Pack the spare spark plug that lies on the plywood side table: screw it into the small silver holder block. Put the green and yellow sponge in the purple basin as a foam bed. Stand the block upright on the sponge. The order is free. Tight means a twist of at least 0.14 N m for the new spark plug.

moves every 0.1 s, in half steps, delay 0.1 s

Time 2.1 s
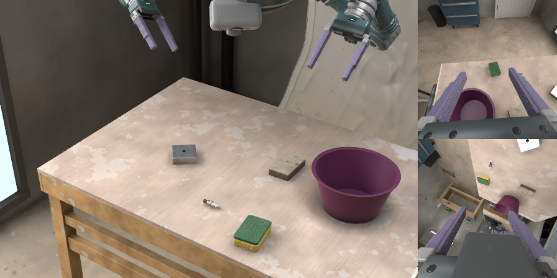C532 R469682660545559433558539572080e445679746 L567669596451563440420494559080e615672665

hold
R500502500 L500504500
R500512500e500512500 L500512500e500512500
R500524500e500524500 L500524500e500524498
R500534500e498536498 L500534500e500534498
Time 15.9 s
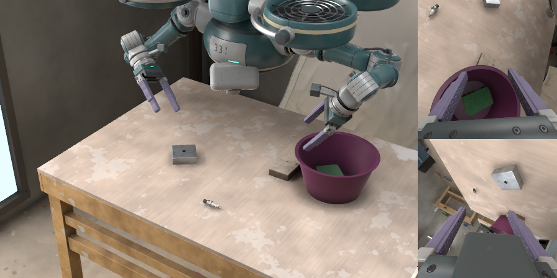C532 R470730660545559433558539572080e445727746 L560723615455580540503457590076e613687640

L426504466528422470500
L424514466530422468500e450520465
L422526465530422468500e448514467
L420534465530422468500e440514466
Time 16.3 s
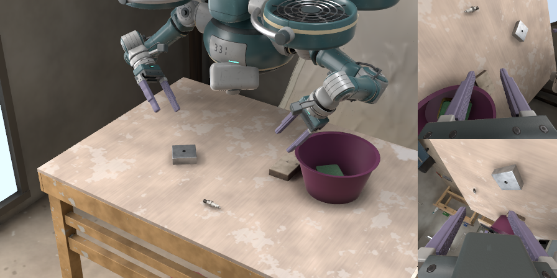C532 R470730660545559433558539572080e444727746 L544724608454583531447446565042e603696632

L422540467530424468500
L422544467530422466500
L422550469528420466500
L423552474528420468500
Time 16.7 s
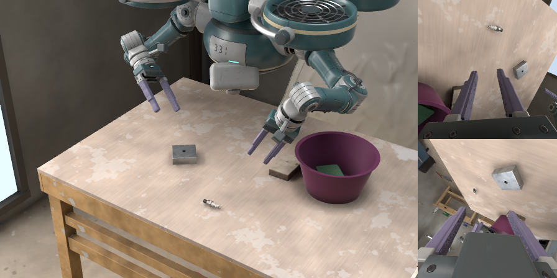C532 R469730660545559433558539572080e444727746 L527733601460588526411455513036e588699625

L425554476528420468500
L425556478526420467500
L427558480524418467500
L431556484522420469500
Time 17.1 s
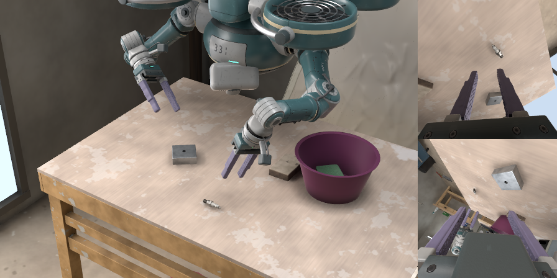C532 R469730660545559433558539572080e445727746 L511744596468592523413480455036e570700622

L445546489517434477500
L464532492511452485500
L484518495507474490500
L494508498
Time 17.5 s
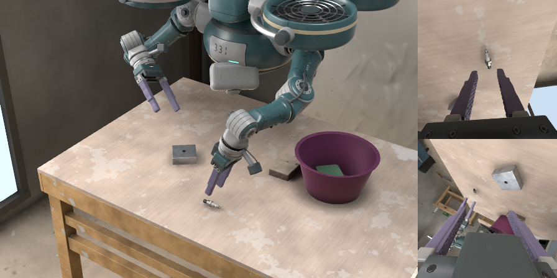C532 R469730660545559433558539572080e445727746 L501752594473594521438500421036e554699624

hold
hold
L498510502
L496520504
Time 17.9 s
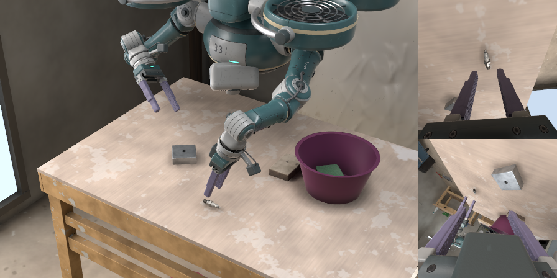C532 R469730660545559433558539572080e444727746 L501752594473594521439500421036e552698624

L492532506500498500500
L492542506
L492542506
L494536506
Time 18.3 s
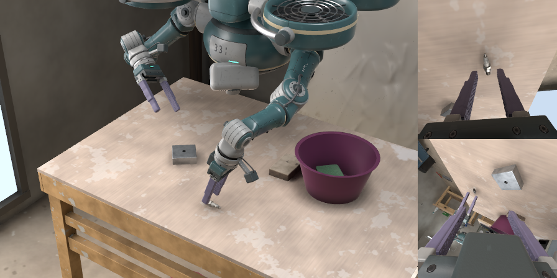C532 R469730660545559433558539572080e444727746 L499760595473594521440501420036e551701625

L496524502
L498514500
L498506500
hold
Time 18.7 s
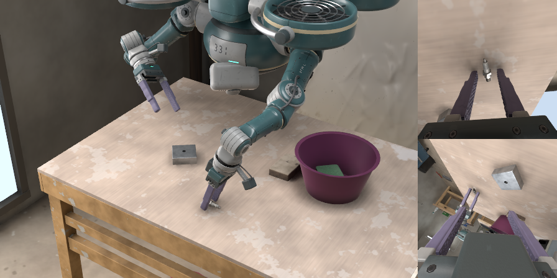C532 R469730660545559433558539572080e444727746 L498764596473594521440500420036e549703627

hold
L500500500500500500464
hold
hold
hold
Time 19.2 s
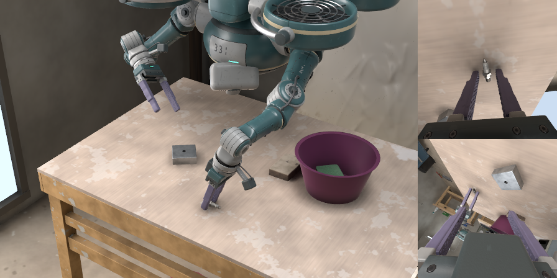C532 R469730660545559433558539572080e444727746 L498764596473594521440500420026e549703627

hold
hold
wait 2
R500496500 L502496500
R500484500e500484500 L502484500e502486500
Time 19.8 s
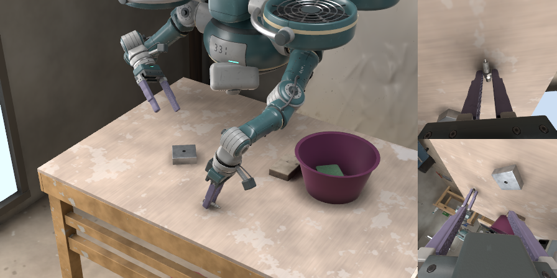C532 R469730660545559433558539572080e444727746 L498764596473594521440500420016e549703627

R500468500e502466502 L500468500e500468500
R500454500e500454500 L498454500e500456500
R500446500e496452496 L500444500e504454498
R500450500e496454496 L500448498e504456498
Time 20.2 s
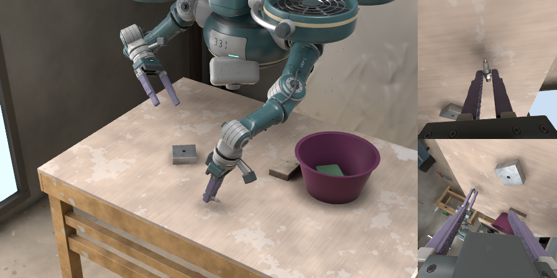C532 R470724660545559433558539572080e444721746 L498758596473594521440500420016e549697627

R500458500e500458500 L500458498e500458500
R500460500e502460500 L500462502e500460500
R500458500e502458500 L500458502e500458500
R498464500e504460504 L500464500e498458502
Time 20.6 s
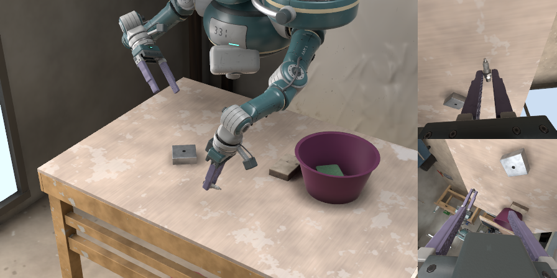C532 R470714660545559433558539572080e444712745 L498748596473594521440500420016e550688626

R500480500e506470506 L500478500e496468502
R500494500 L500494500
hold
hold
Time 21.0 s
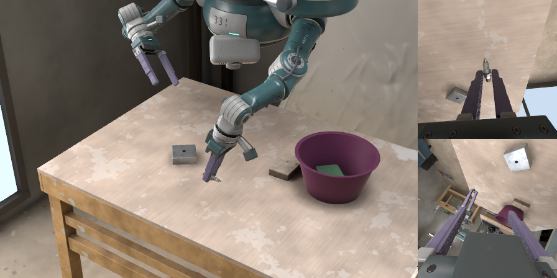C532 R469709660545559433558539572080e445705746 L498743596473594521440500420016e549681627

hold
hold
Re492490506
Re479472517
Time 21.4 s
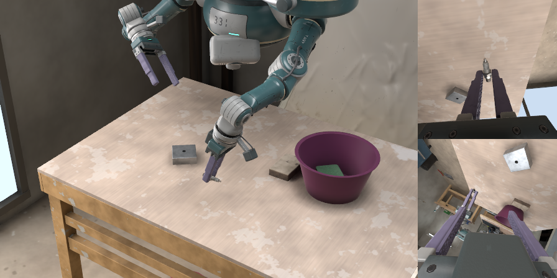C532 R469709660545559433558539572080e445706746 L498743596473594521440500420016e549682627

Re471458524
Re471452524
Re473450522
Re475450519
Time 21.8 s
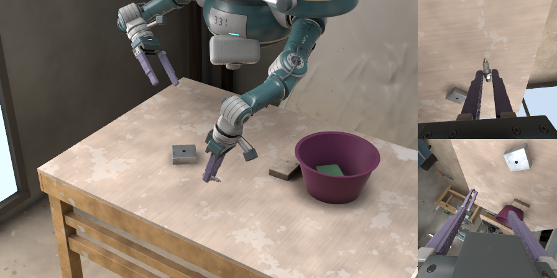C532 R469709660545559433558539572080e439698750 L498743596473594521440500420016e549682627

Re477452515
R502500500500502494500e485464513 L498500502498506504500
R502506498505508484500e493480512 L492502506493516510500
R506512498508516468500 L485506513487530517500
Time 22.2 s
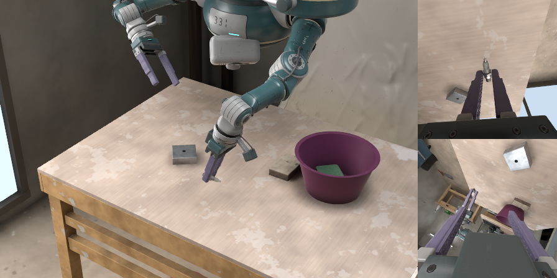C532 R470709660545558432560537571080e435689754 L498743596472594520437498422016e549682627

R508520496513526449500 L479510521480546527500
R510524497516532437500 L474510527474556533500
R510524497518536433500 L474510531472558534500
R508524496518536433500 L476508533470556534500
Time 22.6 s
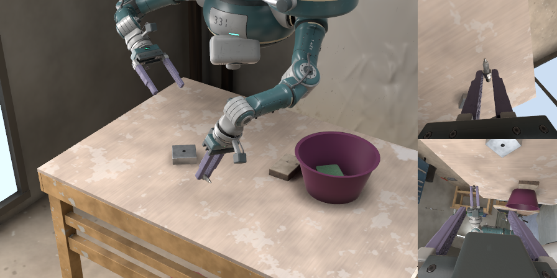C532 R471713659552546428580503560080e437690757 L493745601461590517418474450016e557688627

R508526496518536433500 L478506535470556536500
R506524496518534435500 L480506537470554538500
R506524496518536435500 L480506539468554538500
R504526498518538435500 L482504541466552538500
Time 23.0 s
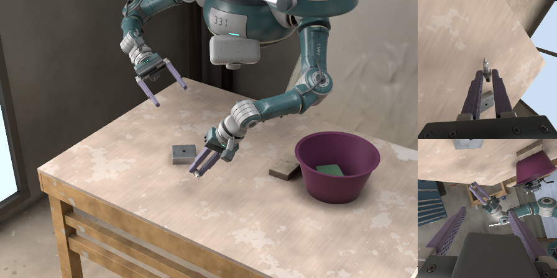C532 R473718659551531420582455535080e441695762 L489747608445581517417445493016e567695629

R506526498518538435500 L482504543466552538500
R504526498518536437500 L483504545466552538500
R504526498518536439500 L485502545466550538500
R504528498518538437500 L487502547464550538500
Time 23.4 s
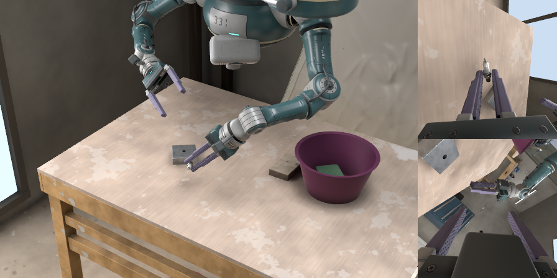C532 R474724658539520410557418507080e448700766 L485747617431569522441429537016e573701633

R504528498520538437500 L489502549464550538500
R502528496522538437500 L489502551464550538500
R502528496522538439500 L489502551462548540500
R502530498524538439500 L491500554462548542500
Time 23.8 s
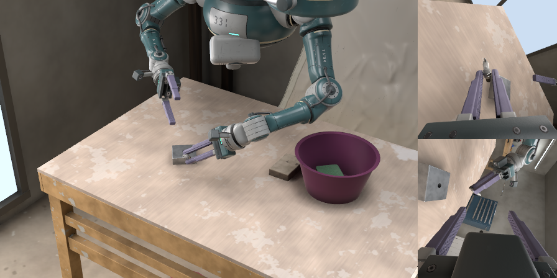C532 R475730657522520404513402483080e451702767 L482748628423555532480432571016e575706638

R506532498524536437500 L493502556462548540500
R504532498526536439500 L493502556462548540500
R506532498526536439500 L495502556460548542500
R506532498526536437500 L497502556460548542500
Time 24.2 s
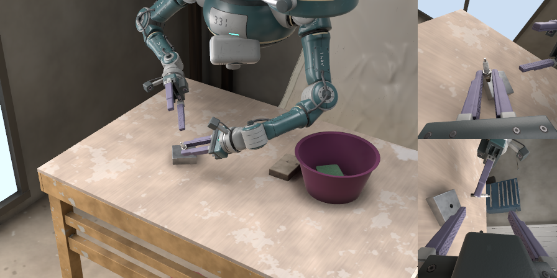C532 R476736657507530405463413469080e451704764 L481748640422543545525455586016e573710642

R508530498526536437500 L497502556462546542500
R508530498528536437500 L497506552466542538500
R508532498528534437500 L500512538472532528500
R510530499526534437500 L501516524481522519500
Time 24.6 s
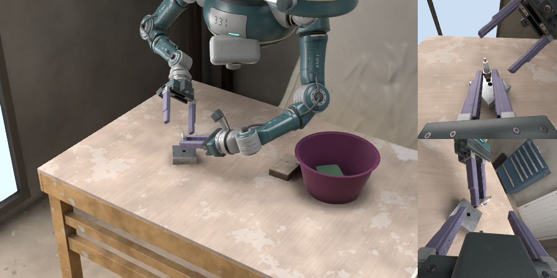C532 R478743657500547412421446471080e454709761 L480749651427535559560490580016e569713645

R510530501526536435500 L501518510
R512528503525532441500 L500514502
R510520501521526453500e501508480
R506512500514516471500e499504486
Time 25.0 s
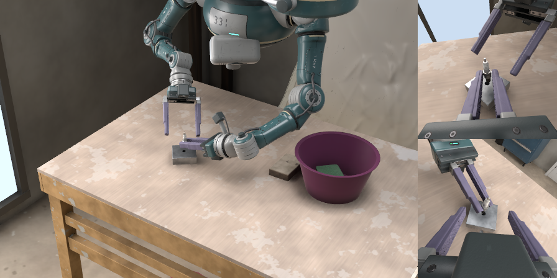C532 R480749657504562421401491488080e457713756 L480753653429534562565498576016e566713646

R502506500507508486500e500502494 L500500500
R500502500
hold
hold
R500510496
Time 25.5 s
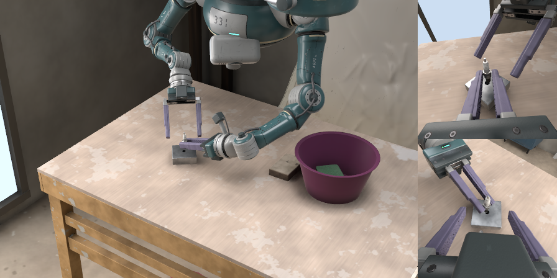C532 R480750657506565424400501493080e457713754 L480753653429534562565498576016e565713646

R501522490
R501534482
R501542478500502500500
R503540480
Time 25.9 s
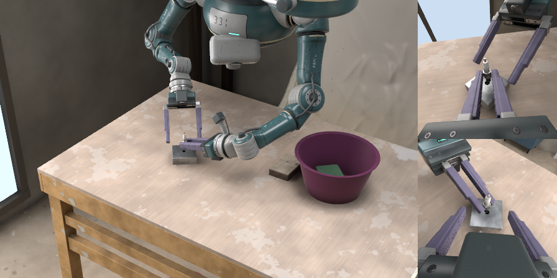C532 R480755655506565424400500493080e459715753 L480753653429534562565498576016e565713646

R503534486
R500524492
R498514496
R498506498
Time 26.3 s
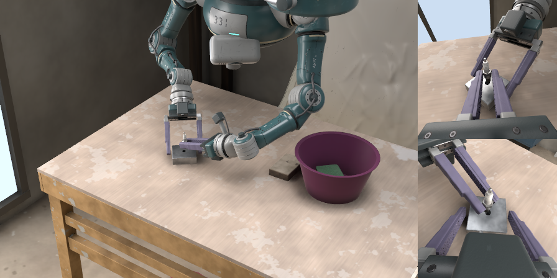C532 R481762652505565424400500494080e462717750 L480753653429534562565498576016e565713646

hold
hold
R500500500500500500460
R500500500500500500460
R500500500500500500460
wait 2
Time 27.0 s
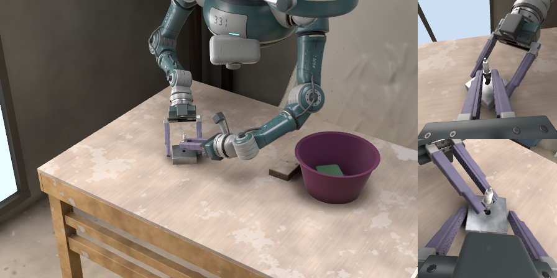C532 R481763651505565424400500494080e462717750 L480753653429534562565498576016e565713646

R500500500500500500460
R500500500500500500490
R500500500500500500490
R500500500500500500490
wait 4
L498504500
L498506498
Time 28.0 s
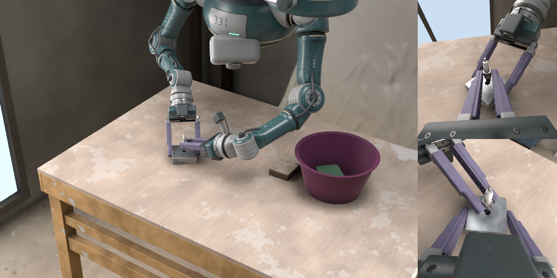C532 R481763651505565424400500494070e462717750 L480753653429534562565498576016e565713646

L498510498
L498510500
L496510500
L498506500
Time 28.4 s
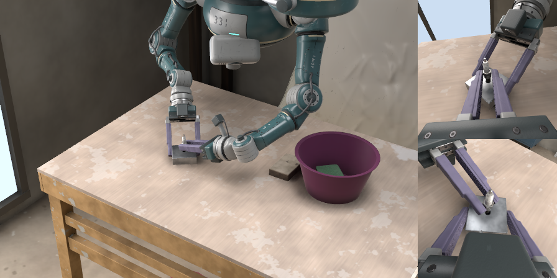C532 R481763651505565424400500494070e462717750 L480754653429534562565498576016e564713646

L498504502
hold
L498502502
hold
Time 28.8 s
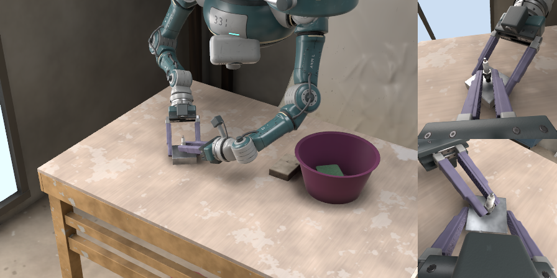C532 R481763651505565424400500494070e462717750 L479755653429534562565498576016e563713647

hold
L500502500
hold
hold
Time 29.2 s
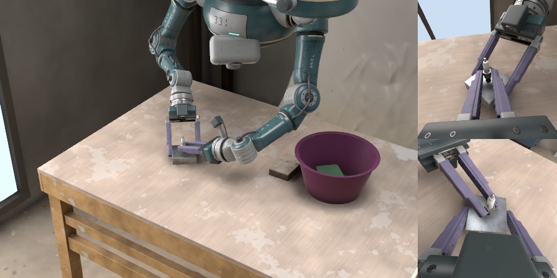C532 R481763651505565424400500494070e462717750 L479756653429534562565498576016e563713647

hold
L500502500
L500504500
L500506500
L502506498500500502512
hold
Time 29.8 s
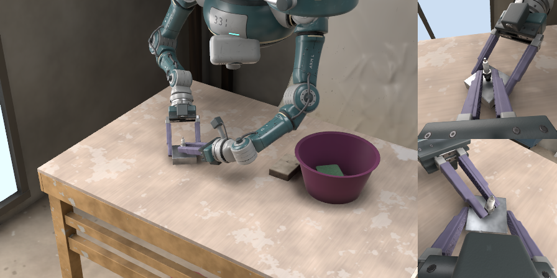C532 R481763651505565424400500494070e462717750 L479757653429534562565498576016e562713647

L500502500
hold
hold
hold
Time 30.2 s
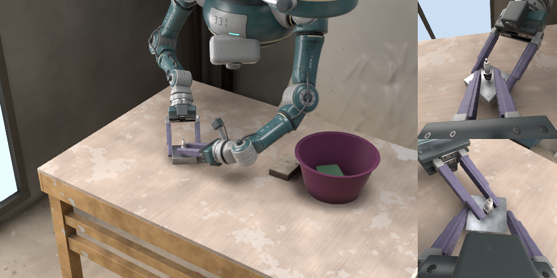C532 R481763651505565424400500494070e462717750 L479757653429533562565499576027e562713647

hold
hold
L502498500492500492500
L502498498485500483500
L504498496476500473500
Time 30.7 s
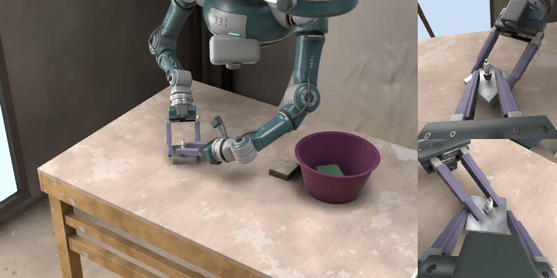C532 R481763651505565424400500494070e462717750 L479757653430538560565499576028e563713647

L504498496468502466503e519484477
L504496498464502462500
L502498500466498460500
L500500500468490460500
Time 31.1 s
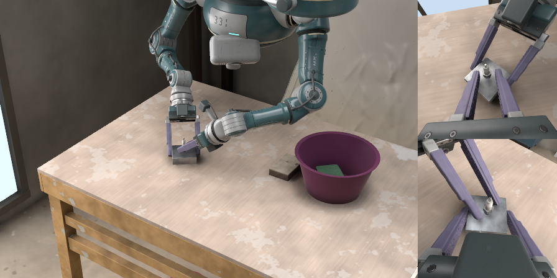C532 R481763651505565424400500494070e462717750 L480756653444567549566500575028e566710642

L500502498472480460500
L500502498476466461500
L500502498478456463500
L500502498480450463500
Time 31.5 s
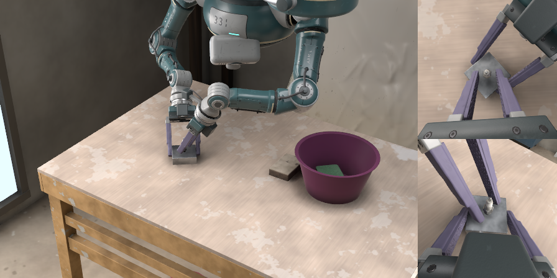C532 R481763651505565424400500494070e462717750 L480757652461588525551499586031e561706639

L500502498484448461500
L500502500490446459500
L500502500492444461500
L500502500496436466500
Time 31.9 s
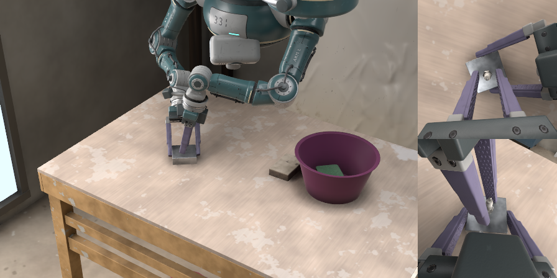C532 R481763651505565424400500494070e462717750 L480757652482598504515499599031e548705642

L500502500499428474500e449484521
L500502500503418484500e467482508
L502502500503412490500
L502500500502412496500e492494502
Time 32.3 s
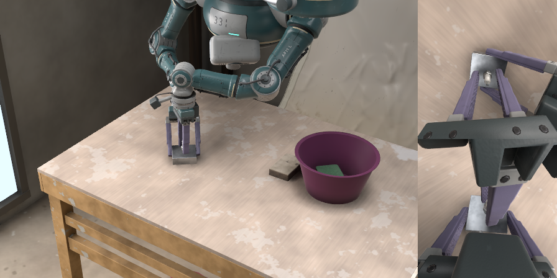C532 R481763651505565424400500494070e462717750 L480758652499600500461500592031e537701646

L500500502500412498500
L500500500500412500500e500498498
L500500502500412500500
L500500498500412500500e500498496
